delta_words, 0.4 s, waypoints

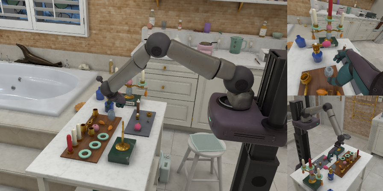R -143 675 1236, -32 89 32, 70 0 71, 60, tips 15 10 124, 24 84 125, 6 84 125, -10 40 66, -22 39 60. Base. Camera 1602, 2 44 90, 100 -4 0

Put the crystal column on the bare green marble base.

R right 9 down 9 near 6 cw 4 close 1t500500500i500500500m500500500r500500500l501500499
